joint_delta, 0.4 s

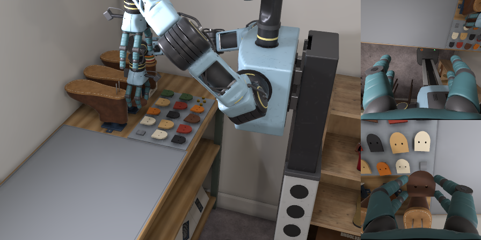R joints 59 34 -60 89 -116 99 140, 518 -174 143, 1 0 -100, 8 100 0, 48, tips 19 -31 131, 19 32 131, -19 35 131, -19 -35 131. L joints 149 33 -116 94 -42 99 -37, 404 139 484, 0 0 -100, 0 -100 0, 112, tips 19 66 131, 19 -66 131, -19 -66 131, -19 66 131. Torso joints 714. Base. Camera -43 1357 1088, 21 -82 -54, -97 -26 2

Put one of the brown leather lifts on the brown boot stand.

R615483500435564565470485t500508498i500488498m500486498r500514498 L500500500499500501500500 B500500500
